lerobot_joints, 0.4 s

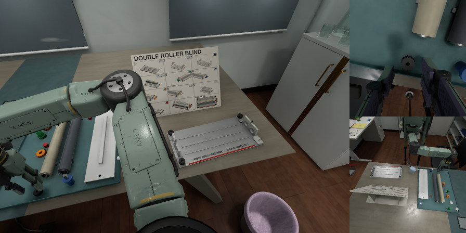R joints -16 101 -95 99 -79 83 85, 445 472 815, -1 0 -100, 47 -88 0, 40. Torso joints 613. Base. Head 2 45. Camera 237 2 1346, 71 2 -70, 3 -100 0
{"j1.pos": -15.9, "j2.pos": 101.0, "j3.pos": -95.3, "j4.pos": 98.6, "j5.pos": -79.5, "j6.pos": 83.3, "j7.pos": 85.3, "grip.pos": 33, "t1.pos": 613.1, "forward.pos": 0.0, "left.pos": 0.0, "turn_left.pos": 0.0, "pan.pos": 1.8, "tilt.pos": 44.7}

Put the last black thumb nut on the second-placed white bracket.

{"j1.pos": -16.3, "j2.pos": 98.7, "j3.pos": -98.5, "j4.pos": 99.3, "j5.pos": -82.8, "j6.pos": 80.4, "j7.pos": 86.8, "grip.pos": 33, "t1.pos": 613.2, "forward.pos": 0.1, "left.pos": 0.0, "turn_left.pos": 0.0, "pan.pos": 1.9, "tilt.pos": 44.8}
